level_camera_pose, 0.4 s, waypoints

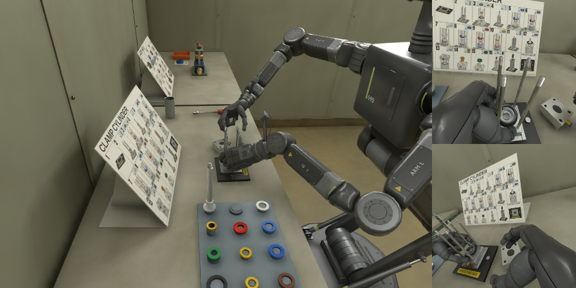R 86 531 977, 7 53 -84, -100 0 -8, 60, tips 15 9 124, 24 84 125, 6 84 125, -10 40 66, -22 39 59. L 66 570 817, -18 74 64, 96 0 28, 28, tips 15 -17 125, 15 -76 125, 6 -44 73, -10 -41 65, -21 -40 58. Base. Camera 614, 1 53 85, 100 -2 0
R521633494507553416400500492060t500500500i500500500m500500500r500500500l500500500 L516642454482574564596500528028t500500500i500500500m500500500r500500500l500500500 B500500500

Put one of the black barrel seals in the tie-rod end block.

Rt500499500i500499500m500499500r500501499 L517644454482574564596500528026t500498500i500501500
